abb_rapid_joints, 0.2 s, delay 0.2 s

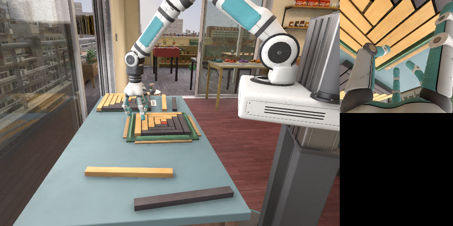R joints 3 44 96 0 39 -26, 625 -29 67, 1 -1 -100, 92 40 0, 53, tips 0 -36 148, 111 -36 131, 20 27 146, -19 27 146, -110 -35 132. Torso joints 733. Base. Camera 192 819 424, 27 -89 -36, -95 -30 3
MoveAbsJ [3.0,44.2,96.1,-0.4,39.1,-26.5], vmax, fine, tool0;
g_MoveTo 53.1;
Set_thumb [0.0,-36.3,148.4];
Set_index [111.0,-36.1,130.9];
Set_middle [19.6,27.5,146.4];
Set_ring [-19.5,27.4,146.1];
Set_little [-109.8,-35.3,132.1];
Set_torso [733.1];
Set_base [0.0,0.0,0.0];

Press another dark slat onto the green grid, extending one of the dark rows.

MoveAbsJ [12.3,43.1,98.2,-0.2,38.2,-34.3], vmax, fine, tool0;
g_MoveTo 52.1;
Set_thumb [0.0,-34.5,147.1];
Set_index [113.1,-36.4,128.9];
Set_middle [20.3,27.2,145.7];
Set_ring [-19.6,27.5,146.1];
Set_little [-113.6,-36.7,128.1];
Set_base [0.1,0.0,0.0];
